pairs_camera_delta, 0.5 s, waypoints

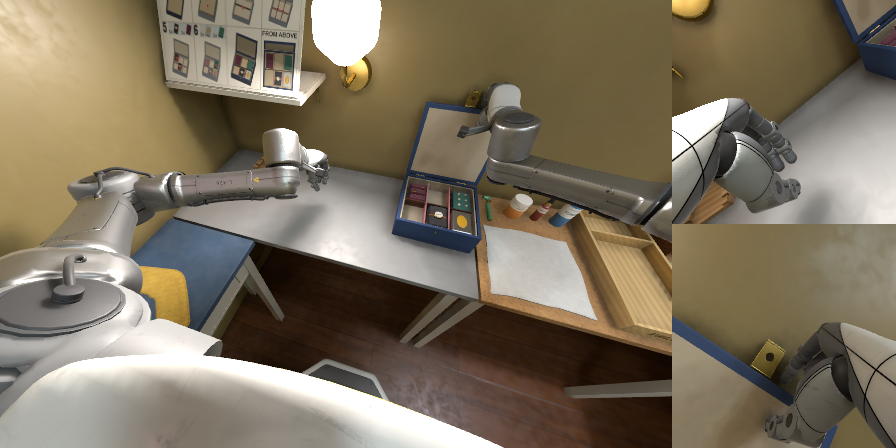R 415 -317 637, 23 -15 96, 20 -96 -19, 25, tips 14 21 134, 17 78 135, 7 47 80, -11 44 72. L -52 -128 706, 4 55 83, -39 78 -49, 17, tips 16 -34 134, 26 -67 136, 7 -67 135, -11 -43 71. Base. Camera 604, 0 -63 -78

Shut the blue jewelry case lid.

R: position x=-1 y=+13 z=+9 rotation rx=-0.3 ry=+0.0 rz=+0.1 grip=+3 thumb thumb_x=+0 thumb_y=+0 thumb_z=+0 index index_x=-1 index_y=+6 index_z=+1 middle middle_x=+0 middle_y=+0 middle_z=+0 ring ring_x=+1 ring_y=+0 ring_z=+0 | L: position x=+0 y=+0 z=+1 grip=+1 thumb thumb_x=+0 thumb_y=+1 thumb_z=+0 ring ring_x=+0 ring_y=+0 ring_z=+0 | base forward=+0 left=+0 turn_left=+0.0
